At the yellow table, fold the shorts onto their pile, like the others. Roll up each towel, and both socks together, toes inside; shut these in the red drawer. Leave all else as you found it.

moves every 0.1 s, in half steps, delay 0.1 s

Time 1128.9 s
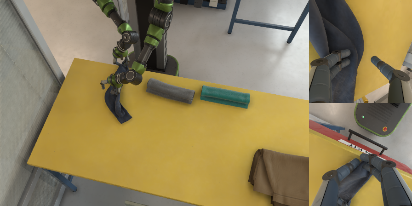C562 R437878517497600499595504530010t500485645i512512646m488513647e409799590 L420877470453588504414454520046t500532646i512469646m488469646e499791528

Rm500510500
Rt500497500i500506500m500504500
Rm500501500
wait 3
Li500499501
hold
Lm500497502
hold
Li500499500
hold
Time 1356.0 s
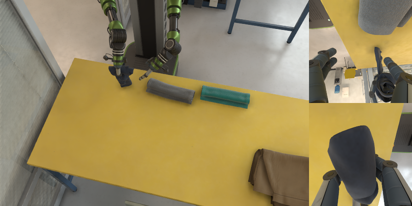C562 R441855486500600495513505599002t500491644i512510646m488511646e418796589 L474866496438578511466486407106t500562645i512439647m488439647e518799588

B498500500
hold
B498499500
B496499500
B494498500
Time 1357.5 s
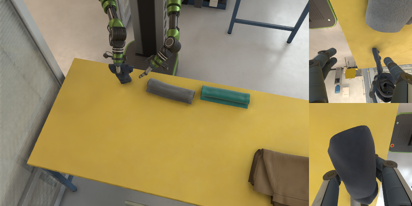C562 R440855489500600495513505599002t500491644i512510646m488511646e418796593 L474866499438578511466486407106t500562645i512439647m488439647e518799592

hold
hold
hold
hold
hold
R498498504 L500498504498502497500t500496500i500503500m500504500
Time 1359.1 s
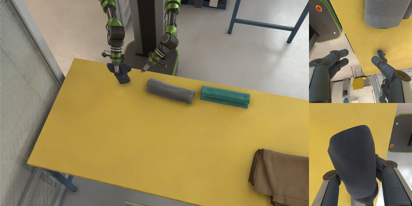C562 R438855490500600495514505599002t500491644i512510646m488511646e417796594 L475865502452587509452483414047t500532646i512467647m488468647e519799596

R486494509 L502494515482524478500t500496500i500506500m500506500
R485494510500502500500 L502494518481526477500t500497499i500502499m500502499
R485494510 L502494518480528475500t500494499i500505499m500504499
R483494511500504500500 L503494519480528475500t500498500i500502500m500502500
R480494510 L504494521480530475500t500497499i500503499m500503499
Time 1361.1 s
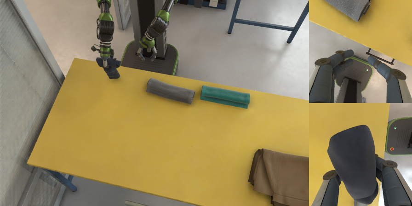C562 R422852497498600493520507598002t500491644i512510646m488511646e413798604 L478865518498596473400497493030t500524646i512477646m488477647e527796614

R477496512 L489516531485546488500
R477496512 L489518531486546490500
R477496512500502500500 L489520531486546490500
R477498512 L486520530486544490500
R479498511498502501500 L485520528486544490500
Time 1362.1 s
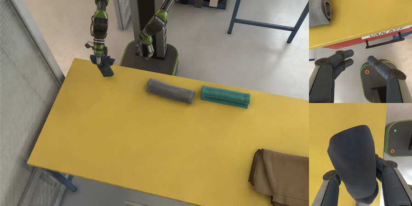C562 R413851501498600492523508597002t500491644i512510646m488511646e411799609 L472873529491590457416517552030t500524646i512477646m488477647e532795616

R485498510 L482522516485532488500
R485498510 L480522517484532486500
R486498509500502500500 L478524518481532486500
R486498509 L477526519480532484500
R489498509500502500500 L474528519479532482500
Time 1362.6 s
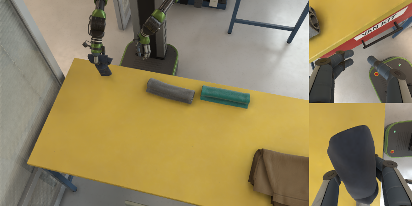C562 R409851503498600492524508597002t500491644i512510646m488511646e411799610 L468878532489586450433531568030t500524646i512477646m488477647e534795613

R489500509 L473528517478534481500
R489500509 L473528517477534482500
R488498507 L473530517477532482500
R488498507500502500500 L473532517477532482500
R490498506 L472532515476530480500
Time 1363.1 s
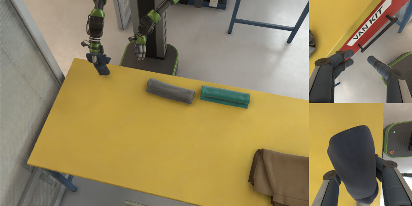C562 R407851504498600492525508596002t500491644i512510646m488511646e411799612 L462884535487579440456550575030t500524646i512477646m488477647e536796608

R491498508 L474532514478528481500
R493498507 L474532514478526481500
R493498507 L474532512479526482500
R493498504 L477532512481524481500
R493498504500502500500 L478530509484520482500
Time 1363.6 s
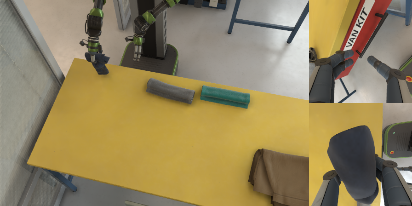C562 R405851505498600492526508596002t500491644i512510646m488511646e411799613 L456891537484570430480567572030t500524646i512477646m488477647e534797601

L478530507485516484500
R496498505 L479528504486514485500
L481528503487514487500
R498500504 L481526500490514488500
R498500504 L483524496491512489500
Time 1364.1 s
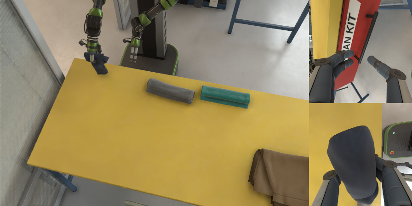C562 R404851505498600492527508596002t500491644i512510646m488511646e411799613 L452897538483564425497576565030t500524646i512477646m488477647e527799595

L485522495492510491500
L485520495493508493500
R499498503 L488518496493506493500
L488516496493506493500
L491514496494506494500
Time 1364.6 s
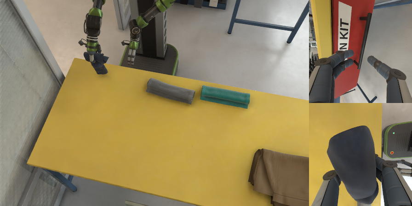C562 R403851506497600492527508596002t500491644i512510646m488511646e411799613 L448902537482560422507579560030t500524646i512477646m488477647e520799592

L491512496495504496500
L493512497495504496500
L493510497
L494508499496502498500
hold
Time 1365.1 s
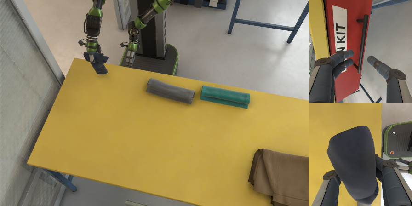C562 R403851506497600492527508596002t500491644i512510646m488511646e411799613 L446905536482558421512581557030t500524646i512477646m488477647e514799590

hold
hold
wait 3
L501502497
L500504496
L499506491
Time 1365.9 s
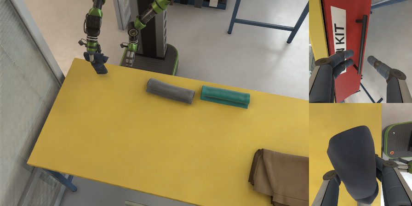C562 R403851506497600492527508596002t500491644i512510646m488511646e411799613 L446906535482557420513582556030t500524646i512477646m488477647e513799590

L499506491
L499508491
L499508491
L498508489
L498508489
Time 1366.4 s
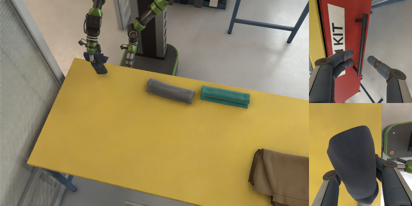C562 R403851506497600492527508596002t500491644i512510646m488511646e411799613 L446907533482557420513582556030t500524646i512477646m488477647e510799589

L498508489
L498508489
L498508489
L496508490
L499508491
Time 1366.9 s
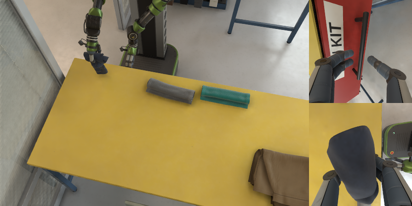C562 R403851506497600492527508596002t500491644i512510646m488511646e411799613 L445909531482557420512582556030t500524646i512477646m488477647e507798587

L499508491
L498508489
L495508489
L498510489
L496510490
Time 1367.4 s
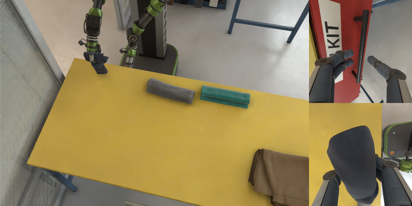C562 R403851506497600492527508596002t500491644i512510646m488511646e411799613 L445911528482557420513582556030t500524646i512477646m488477647e503798585

L498508489
L499508491
L498508489
L499510491
L498508489
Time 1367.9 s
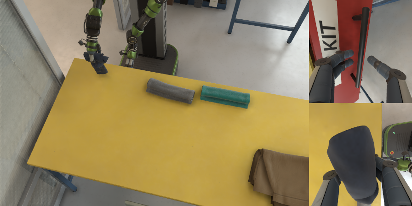C562 R403851506497600492527508596002t500491644i512510646m488511646e411799613 L444914526482557420513582556030t500524646i512477646m488477647e496796581

L498508489
L498506489
L499506491
hold
hold
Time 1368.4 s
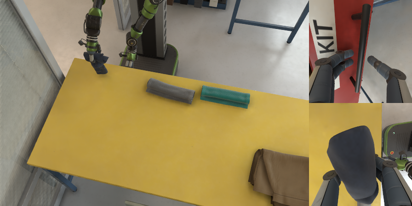C562 R403851506498600492527508596002t500491644i512510646m488511646e411799613 L443915523482557420513582556030t500524646i512477646m488477647e489794577

R501498502
R501498502498502501500
L501500502
hold
R501498502500500500500
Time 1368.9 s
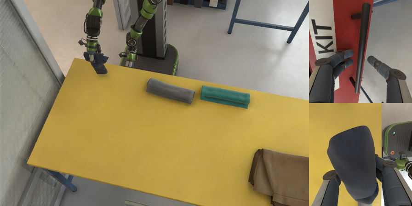C562 R403851506497600492527509596002t500491644i512510646m488511646e411799614 L443915523482557420513582556030t500524646i512477646m488477647e489793577

hold
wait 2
Lt500499500m500502499
Lt500495500i500504500m500506499
Lm500506500
Lt500495500i500504500
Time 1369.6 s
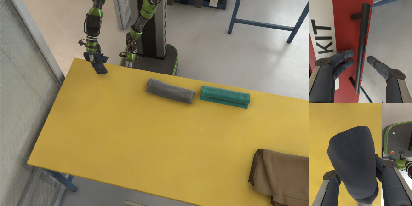C562 R403851506497600492527508596002t500491644i512510646m488511646e411799613 L443915523482557420513582556026t500522646i512478646m488480646e488793576

Lt500495500i500504500m500505500
L501498502t500495500i500504500m500505500
Lt500495500i500504501m500505500
Lt500495500i500504500m500505500
Lt500495500i500505500m500505500
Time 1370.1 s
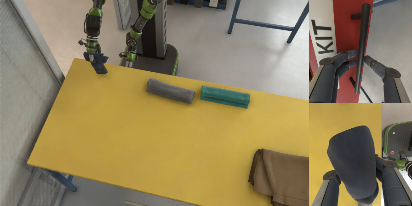C562 R403851506497600492527508596002t500491644i512510646m488511646e411799613 L443915523482557420513582556012t500514646i512484647m488487647e488793577

Lt500495500i500505500m500506500
Lt500495500i500505500m500506500
Lt500495500i500505500m500505500
Lt500496500i500505500
Li500505500
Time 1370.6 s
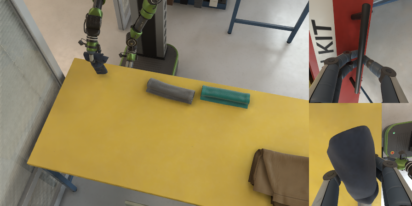C562 R403851506497600492527508596002t500491644i512510646m488511646e411799613 L443915523482557420513582556000t500507646i512491647m488495647e488793577

Lt500496499i500502499m500504499
Lt500489494i500507496m500510495
Lt500481488i500513492m500516491
Lt500476485i500517491m500520489
hold
Lt500478486
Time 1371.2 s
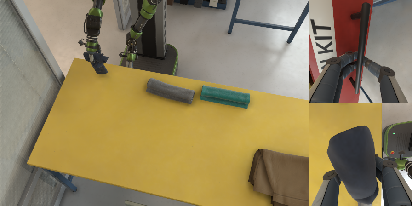C562 R403851506497600492527508596002t500491644i512510646m488511646e411799613 L443916523482557420513582556000t500503644i512497644m488498645e488793576

hold
hold
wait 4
L502496506502500499500
L502496511
L504498514
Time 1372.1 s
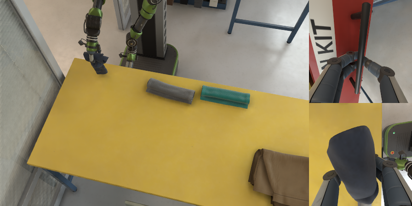C562 R403851506497600492527508596002t500491644i512510646m488511646e411799614 L443915523482558420513582556000t500503644i512498644m488499645e488793577

L505498518502500499500
L507496522
L507496526502500499500
L508496528502500499500
L508496528503500501500
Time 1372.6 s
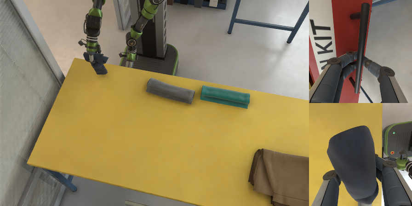C562 R403851505497600492527508596002t500491644i512510646m488511646e411799614 L444916524482559421513581557000t500503644i512497644m488498646e491794579

L508496528
L508496528503500498500
L508496528
L508496528503500498500
L508496528
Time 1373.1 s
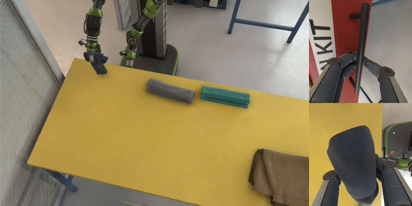C562 R403851506497600492527508596002t500491644i512510646m488511646e411799614 L444916527482560422514580559000t500503644i512497644m488498646e495796581

L508496528
L508496528502500499500
L508496528
L508496528504500500500
L508496528
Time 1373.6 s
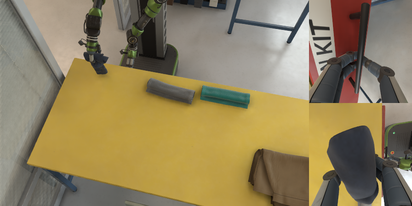C562 R403851506497600492527508596002t500491644i512510646m488511646e411799614 L445916530483561423514579560000t500503644i512497644m488498646e497796583

L508496528
L508496528502500499500
L508496528502500499500
L508496528503500498500
L508496528
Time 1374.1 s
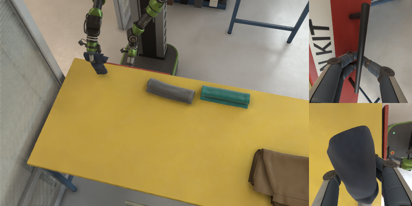C562 R403851506497600492527508596002t500491644i512510646m488511646e411799614 L446916533483563424514578561000t500503644i512497644m488498646e500797585

L508496528
L508496528502500499500
L508494528
L508494528504500500500
L508496528
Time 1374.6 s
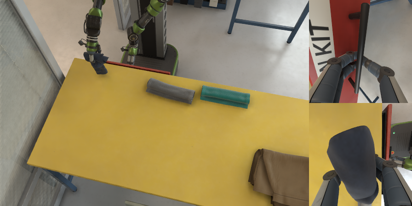C562 R403851506497600492527508596002t500491644i512510646m488511646e411799614 L446916536483564425515577562000t500503644i512497644m488498646e502798586

L508496528
L508496528502500499500
L508494528
L508494528503500498500
L508494528
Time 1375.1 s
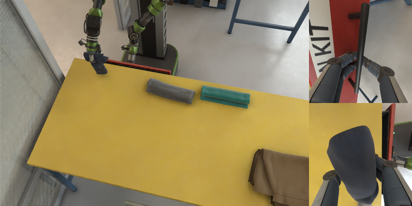C562 R403851506497600492527508596002t500491644i512510646m488511646e411799614 L447916539483565426515576564000t500503644i512497644m488498646e504798587

L507494526
L508496528503500501500
L508496528
L508494528502500499500
L508494528503500498500
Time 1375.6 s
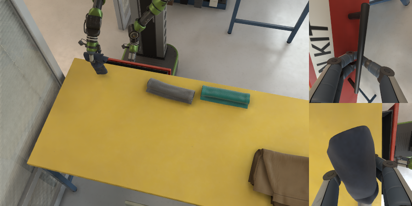C562 R403851506497600492527508596002t500491644i512510646m488511646e411799614 L448916542483567428515574565000t500503644i512497644m488498646e506798588

L507494526
L507494526
L507494526502500499500
L508494528503500501500
L508494528
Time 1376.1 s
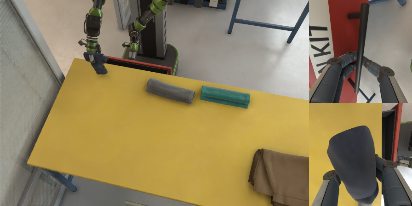C562 R403851506497600492527508596002t500491644i512510646m488511646e411799614 L448916545484568429516573566000t500503644i512497644m488498646e508799589

L508494528503500501500
L508494528503500498500
L507494526
L507494526
L507494526502500499500
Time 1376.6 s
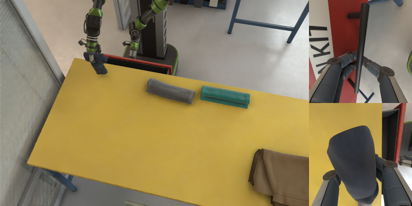C562 R403851506497600492527508596002t500491644i512510646m488511646e411799614 L449916549484570430516572568000t500503644i512497644m488498646e510799590

L507494526503500501500
L508494528
L508494528503500501500
L508494528503500498500
L507494526
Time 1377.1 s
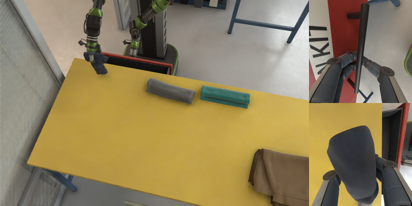C562 R403851506497600492527508596002t500491644i512510646m488511646e411799614 L450916552484571431516571569000t500503644i512497645m488498646e512799590

L507494526
L507494526502500499500
L507494526503500501500
L507494526
L507494526503500501500
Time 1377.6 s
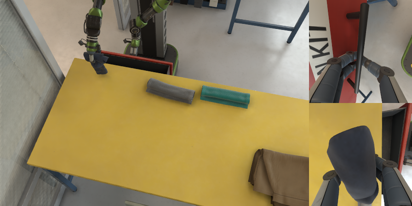C562 R403851506497600492527508596002t500491644i512510646m488511646e411799614 L451916555485572432517569570000t500503644i512497645m488498646e513799591

L508494528503500498500
L508494528
L507494526
L507494526502500499500
L507494526503500501500
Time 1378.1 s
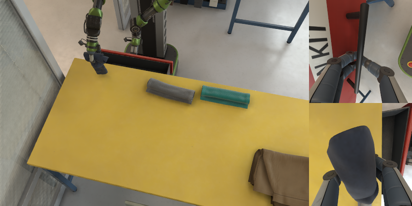C562 R403851506497600492527508596002t500491644i512510646m488511646e411799614 L451916558485573434517568571000t500502644i512497645m488498646e514799591

L507494526
L507494526503500501500
L507494526503500498500
L507494526
L507494526
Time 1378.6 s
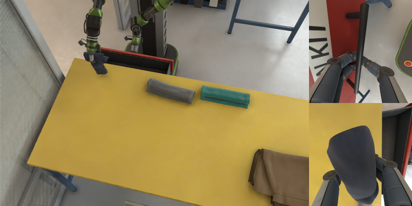C562 R403851506497600492527508596002t500491644i512510646m488511646e411799614 L452916561485574435517567572000t500502644i512497645m488498646e516799591

L507494526502500499500
L507494526503500501500
L507494526
L507494526503498501500
L507494526503498498500
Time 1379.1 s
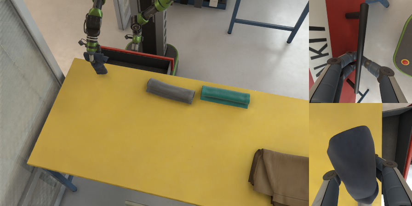C562 R403851506497600492527508596002t500491644i512510646m488511646e411799614 L453916564485576436517566573000t500502644i512497645m488498646e517799592

L507494526
L507494526
L507494526502500499500
L507494526503500501500
L507494526
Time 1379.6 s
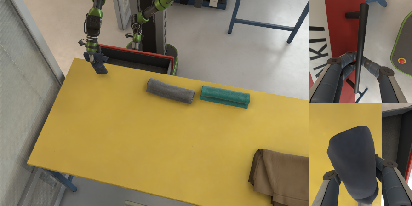C562 R403851506497600492527508596002t500491644i512510646m488511646e411799614 L453916567486577437517564575000t500502644i512497645m488498646e517799592

L507494526503500501500
L507494526503500498500
L507494526
L505494527
L507494526503500501500
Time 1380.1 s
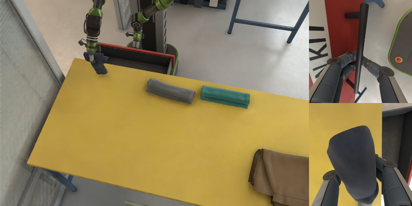C562 R403851506497600492527508596002t500491644i512510646m488511646e411799614 L454916570486578439518563576000t500502644i512497645m488498646e518799592

L507494526
L506494525503500501500
L505494527
L505494527503500498500
L505492527
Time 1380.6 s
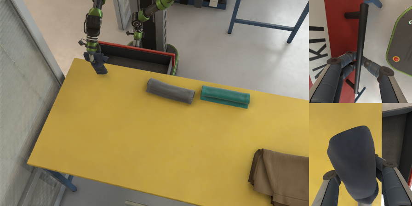C562 R403851506497600492527508596002t500491644i512510646m488511646e411799614 L455916573486579440518561577000t500502644i512496645m488498646e519799592

L505492523
L504492521
L505494518
hold
hold
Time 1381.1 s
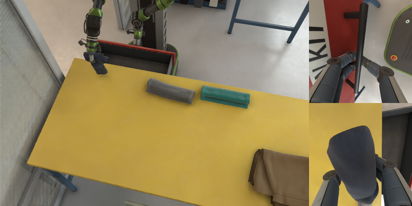C562 R403851506497600492527508596002t500491644i512510646m488511646e411799614 L455916575487580441519560577000t500502644i512497645m488498646e520799592

hold
hold
L502492515503500501500
L505492518
L504492521
L506492525
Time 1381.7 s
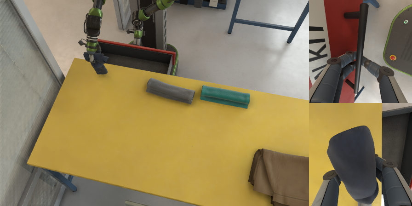C562 R403851506497600492527508596002t500491644i512510646m488511646e411799614 L456916576487580442518560578000t500502644i512496645m488498646e520799592

L504492526
L505492527
L505492527
L505492527503498501500
L504492526
